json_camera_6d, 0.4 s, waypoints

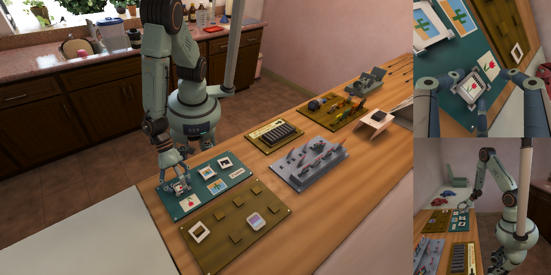R -96 184 773, 36 92 14, -52 32 -79, 71, tips 0 -44 146, 38 22 147, -38 22 147. Base. Camera 694, 1 -73 -68
{"arm": {"position": [-0.096, 0.184, 0.773], "rotation": [0.776, -0.207, -0.595, -0.520, 0.322, -0.791], "gripper": 0.071, "thumb": [0.000, -0.044, 0.146], "index": [0.038, 0.022, 0.147], "middle": [-0.038, 0.022, 0.147]}, "base": [0.000, 0.000, 0.000]}

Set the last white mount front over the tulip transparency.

{"arm": {"position": [-0.076, 0.182, 0.724], "rotation": [0.787, -0.221, -0.576, -0.497, 0.324, -0.805], "gripper": 0.071, "thumb": [0.000, -0.044, 0.146], "index": [0.038, 0.022, 0.147], "middle": [-0.037, 0.021, 0.147]}, "base": [0.000, 0.000, 0.000]}
